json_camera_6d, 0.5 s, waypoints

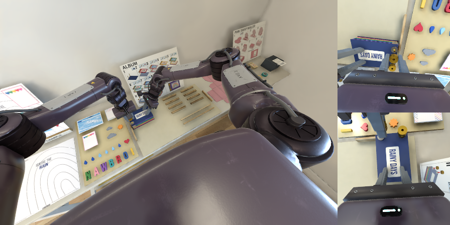R -153 -10 749, -43 67 60, -51 -73 45, 34. L -236 35 685, 0 53 85, -85 45 -28, 24. Base. Head -31 58. Camera 701, 0 -53 -85
{"right": {"position": [-0.153, -0.010, 0.749], "rotation": [-0.741, 0.113, -0.662, -0.512, -0.732, 0.449], "gripper": 0.034}, "left": {"position": [-0.236, 0.035, 0.685], "rotation": [0.531, 0.719, -0.448, -0.847, 0.451, -0.281], "gripper": 0.024}, "base": [0.000, 0.000, 0.000], "head": [-0.537, 1.012]}

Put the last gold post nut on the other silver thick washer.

{"right": {"position": [-0.152, -0.008, 0.752], "rotation": [-0.744, 0.115, -0.658, -0.511, -0.732, 0.450], "gripper": 0.034}, "left": {"position": [-0.231, 0.046, 0.686], "rotation": [0.700, 0.605, -0.379, -0.714, 0.593, -0.372], "gripper": 0.000}, "base": [0.000, 0.000, 0.000], "head": [-0.536, 1.011]}
